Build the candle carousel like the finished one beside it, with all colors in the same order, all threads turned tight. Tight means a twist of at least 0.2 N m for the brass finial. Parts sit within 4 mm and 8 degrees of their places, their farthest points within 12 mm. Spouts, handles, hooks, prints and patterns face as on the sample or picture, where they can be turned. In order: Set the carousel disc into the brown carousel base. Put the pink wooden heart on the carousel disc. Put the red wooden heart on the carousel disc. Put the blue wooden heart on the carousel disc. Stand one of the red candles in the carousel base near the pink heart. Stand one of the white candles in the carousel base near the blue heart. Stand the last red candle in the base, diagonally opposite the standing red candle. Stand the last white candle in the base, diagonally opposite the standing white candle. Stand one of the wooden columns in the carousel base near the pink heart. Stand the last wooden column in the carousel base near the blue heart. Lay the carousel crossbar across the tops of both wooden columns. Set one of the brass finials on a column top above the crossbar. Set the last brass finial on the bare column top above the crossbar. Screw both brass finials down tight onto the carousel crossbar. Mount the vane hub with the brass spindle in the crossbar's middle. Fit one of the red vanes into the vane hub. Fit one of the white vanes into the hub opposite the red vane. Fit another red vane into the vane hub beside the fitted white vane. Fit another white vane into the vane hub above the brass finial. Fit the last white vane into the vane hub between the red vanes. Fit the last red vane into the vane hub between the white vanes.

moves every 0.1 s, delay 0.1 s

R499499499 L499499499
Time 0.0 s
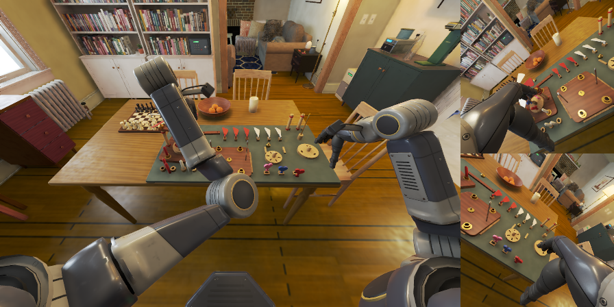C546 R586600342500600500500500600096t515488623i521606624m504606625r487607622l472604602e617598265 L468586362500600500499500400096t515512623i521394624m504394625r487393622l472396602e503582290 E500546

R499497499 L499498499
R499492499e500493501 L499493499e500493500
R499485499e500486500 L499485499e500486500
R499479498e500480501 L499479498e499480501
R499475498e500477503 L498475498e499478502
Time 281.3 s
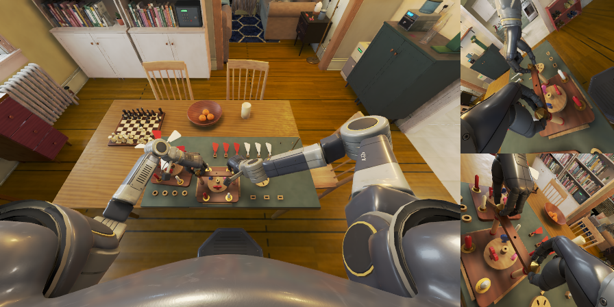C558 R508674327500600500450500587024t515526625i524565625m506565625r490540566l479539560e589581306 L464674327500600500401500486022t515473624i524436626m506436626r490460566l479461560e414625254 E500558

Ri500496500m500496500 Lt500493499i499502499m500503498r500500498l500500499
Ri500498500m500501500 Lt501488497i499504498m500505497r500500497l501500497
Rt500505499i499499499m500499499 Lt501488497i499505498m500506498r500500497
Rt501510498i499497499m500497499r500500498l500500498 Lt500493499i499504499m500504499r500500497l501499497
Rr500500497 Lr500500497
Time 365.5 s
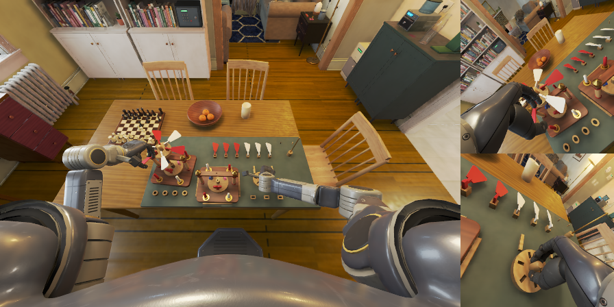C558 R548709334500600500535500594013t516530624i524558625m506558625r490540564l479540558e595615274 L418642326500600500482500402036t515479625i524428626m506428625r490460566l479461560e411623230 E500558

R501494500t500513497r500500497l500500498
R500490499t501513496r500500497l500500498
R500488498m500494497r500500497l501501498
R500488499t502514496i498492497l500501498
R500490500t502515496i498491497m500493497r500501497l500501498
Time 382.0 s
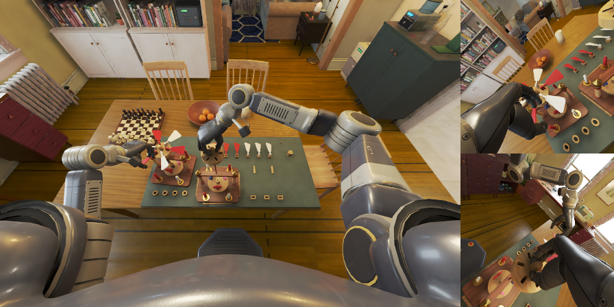C558 R486627327499600496405498469012t515530624i524556626m506557625r490543556l478542551e581580310 L418642325500600500482500402036t515479625i524428626m506428625r490460566l479461560e412623230 E500558

hold
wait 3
R502502497501500500500
R503505496
R502505497501500501500
R501504498
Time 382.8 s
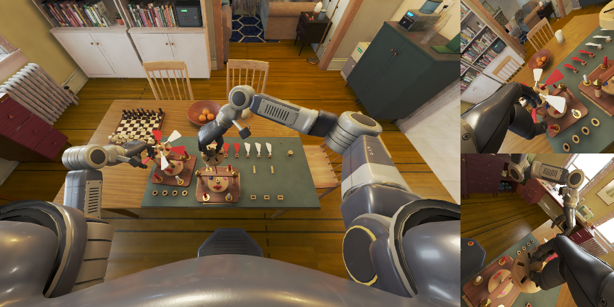C558 R486628327499600496405498469012t515530624i524556626m506557625r490543556l478542551e581581309 L418642325500600500482500402036t515479625i524428626m506428625r490460566l479461560e412623230 E500558

R501504499
R501504499
hold
hold
hold
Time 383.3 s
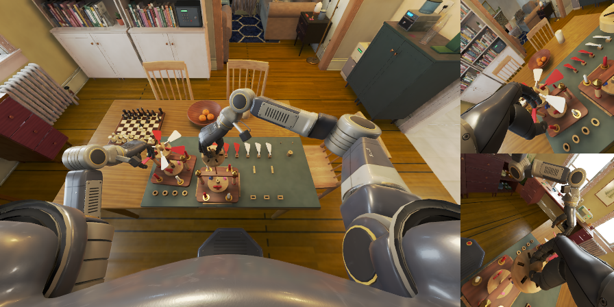C558 R486630327498600497405497469011t515530624i524556626m506557625r490543556l478542551e582582309 L418642325500600500482500402036t515479625i524428626m506428625r490460566l479461560e412623230 E500558

R502497499
R502493499
R501493499
hold
hold
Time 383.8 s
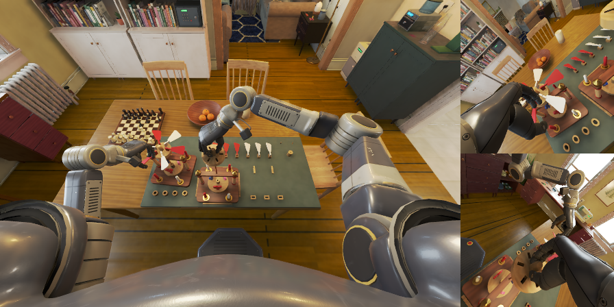C558 R487628327498600497405497469012t515530624i524556626m506557625r490543556l478542551e582582309 L418642325500600500482500402036t515479625i524428626m506428625r490460566l479461560e412623230 E500558

hold
R500500499
R500502499501501500500
R500504498
R501504498500501500500
R501503499
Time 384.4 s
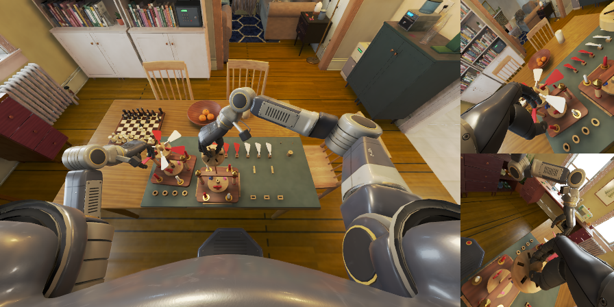C558 R486629326498600498405498470012t515530624i524556626m506557625r490543556l478542551e582582309 L418642325500600500482500402036t515479625i524428626m506428625r490460566l479461560e412623230 E500558

R501503499
hold
R501500499
hold
hold
hold
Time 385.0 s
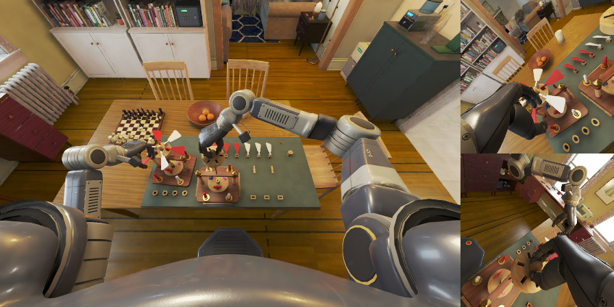C558 R486631327498600497404498470012t515530624i524556626m506557625r490543556l478542551e582583308 L418642325500600500482500402036t515479625i524428626m506428625r490460566l479461560e412623230 E500558

R501516499e499507498
R501533499e497514496
R501539498e497518494
R501536498e496518494
R501525498e496513496
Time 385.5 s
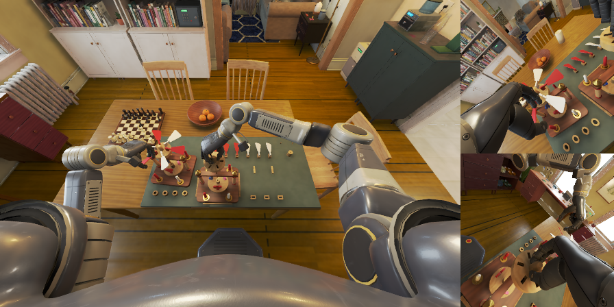C558 R486644326498600497404498470012t515530624i524556626m506557625r490543556l478542551e581588307 L418642325500600500482500402036t515479625i524428626m506428625r490460566l479461560e412623230 E500558

R501512499
Rt503516495
R501500499
hold
hold
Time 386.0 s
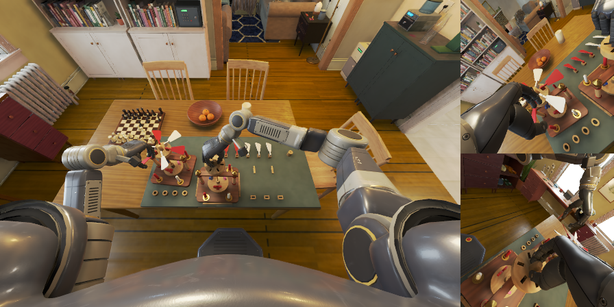C558 R486650327498600497405498470012t515530624i524556626m506557625r490543556l478542551e580592306 L418642325500600500482500402036t515479625i524428626m506428625r490460566l479461560e412623230 E500558

R500500499
R500501500
R500502500
R500503499
R501504498
R501503498
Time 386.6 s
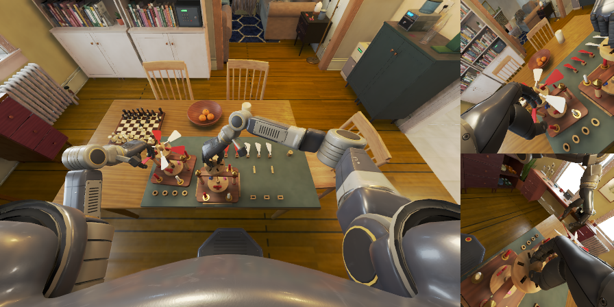C558 R486651327498600497405498470012t515530624i524556626m506557625r490543556l478542551e580592305 L418642325500600500482500402036t515479625i524428626m506428625r490460566l479461560e412623230 E500558

R501502499
hold
hold
hold
R500504500499500499500
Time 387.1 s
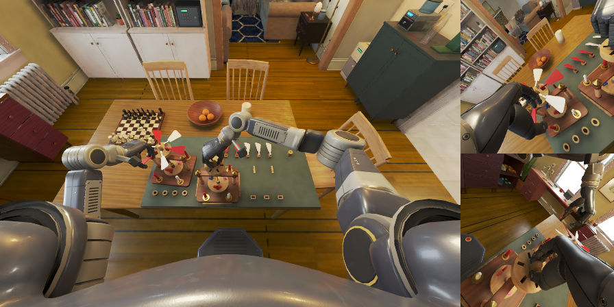C558 R486652327498600497405498470012t515530624i524556626m506557625r490543556l478542551e579593305 L418642325500600500482500402036t515479625i524428626m506428625r490460566l479461560e412623230 E500558

R500508500498500498500
R501510499
R501512498
R501513499
R501513499
